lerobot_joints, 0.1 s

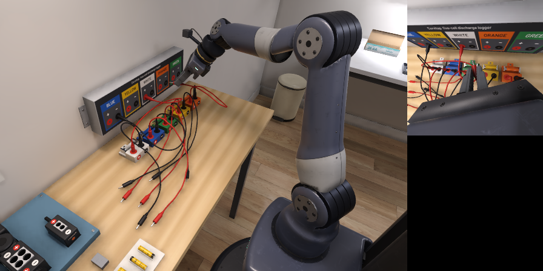R joints 28 28 74 34 57 116, 600 -168 175, 57 23 -79, 38 -92 1, 10. Torso joints 361. Base. Camera 146 486 625, 35 -67 -66, -86 -51 7
{"j1.pos": 27.9, "j2.pos": 28.1, "j3.pos": 74.0, "j4.pos": 34.3, "j5.pos": 56.6, "j6.pos": 115.6, "grip.pos": 9, "t1.pos": 361.2, "forward.pos": 0.0, "left.pos": 0.0, "turn_left.pos": 0.0}

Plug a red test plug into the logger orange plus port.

{"j1.pos": 26.3, "j2.pos": 30.2, "j3.pos": 73.3, "j4.pos": 30.7, "j5.pos": 49.7, "j6.pos": 125.4, "grip.pos": 0, "t1.pos": 361.2, "forward.pos": 0.0, "left.pos": 0.0, "turn_left.pos": 0.0}
